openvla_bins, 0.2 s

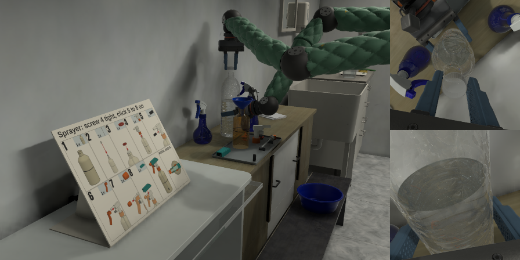R 161 -82 1811, -78 12 62, 59 -22 78, 84. L 162 -286 1749, 0 96 28, -100 1 -5, 32. Base. Camera 535, 0 -96 -28

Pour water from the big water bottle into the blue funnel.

128 128 128 128 128 128 174 128 128 128 128 128 128 52 128 128 128
